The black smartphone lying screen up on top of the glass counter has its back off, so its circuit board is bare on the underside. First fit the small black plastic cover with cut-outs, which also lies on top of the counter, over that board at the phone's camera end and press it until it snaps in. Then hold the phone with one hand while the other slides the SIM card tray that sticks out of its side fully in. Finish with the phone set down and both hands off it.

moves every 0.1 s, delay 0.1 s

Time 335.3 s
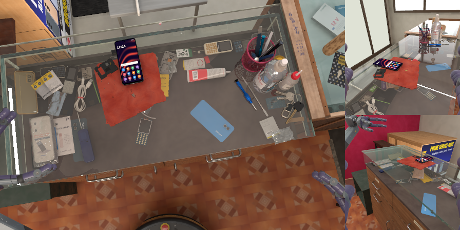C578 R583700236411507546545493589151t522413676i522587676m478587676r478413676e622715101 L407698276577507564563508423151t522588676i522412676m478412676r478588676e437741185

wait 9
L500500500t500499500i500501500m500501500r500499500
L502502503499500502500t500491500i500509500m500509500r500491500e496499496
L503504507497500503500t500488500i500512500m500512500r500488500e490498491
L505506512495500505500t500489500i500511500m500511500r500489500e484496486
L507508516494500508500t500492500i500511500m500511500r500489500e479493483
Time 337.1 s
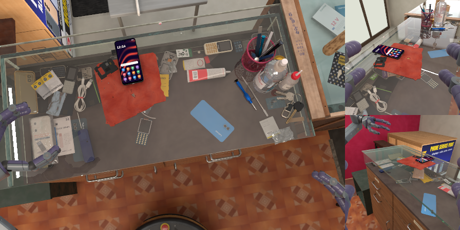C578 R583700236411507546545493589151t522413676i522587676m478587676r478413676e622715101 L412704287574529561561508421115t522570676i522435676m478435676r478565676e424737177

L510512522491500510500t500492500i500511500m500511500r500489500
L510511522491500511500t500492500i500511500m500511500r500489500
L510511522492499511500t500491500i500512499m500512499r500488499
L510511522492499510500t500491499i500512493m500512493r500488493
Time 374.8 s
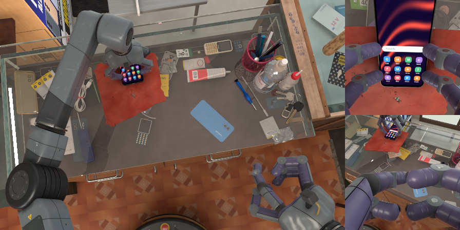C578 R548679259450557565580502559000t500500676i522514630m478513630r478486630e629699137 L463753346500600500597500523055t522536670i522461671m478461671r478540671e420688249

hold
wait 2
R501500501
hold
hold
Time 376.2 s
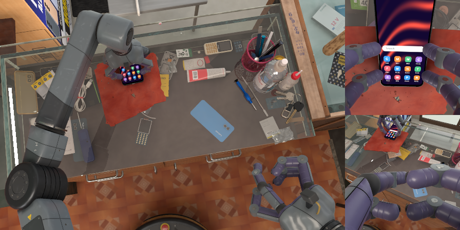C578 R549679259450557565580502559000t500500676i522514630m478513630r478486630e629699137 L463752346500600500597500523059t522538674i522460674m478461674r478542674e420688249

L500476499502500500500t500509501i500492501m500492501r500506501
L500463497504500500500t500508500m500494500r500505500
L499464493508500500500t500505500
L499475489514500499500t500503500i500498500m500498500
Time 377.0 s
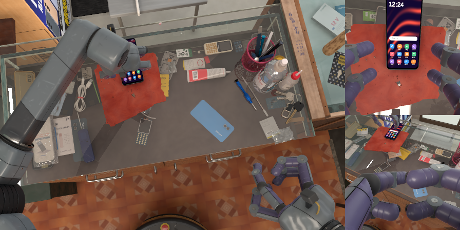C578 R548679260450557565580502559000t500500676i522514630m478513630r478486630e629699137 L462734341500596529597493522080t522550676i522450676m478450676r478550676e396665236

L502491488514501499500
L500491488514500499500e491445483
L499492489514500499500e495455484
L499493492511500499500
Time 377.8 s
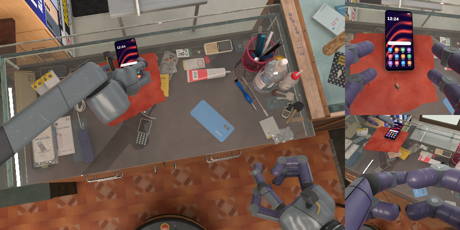C578 R549679259450557565580502559000t500500676i522514630m478513630r478486630e629699137 L463728334501582558597486518081t522550676i522450676m478450676r478550676e391636227

hold
hold
hold
hold
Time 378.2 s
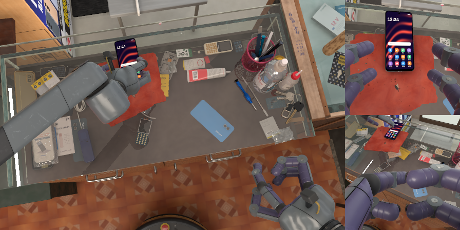C578 R548679259450557565580502559000t500500676i522514630m478513630r478486630e629699137 L463728334501582558597486518081t522550676i522450676m478450676r478550676e391636227

hold
hold
hold
hold
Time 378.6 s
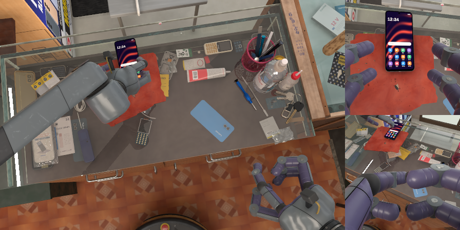C578 R549679260450557565580502559000t500500676i522514630m478513630r478486630e629699137 L463728335501582558597486518081t522550676i522450676m478450676r478550676e391636227

done
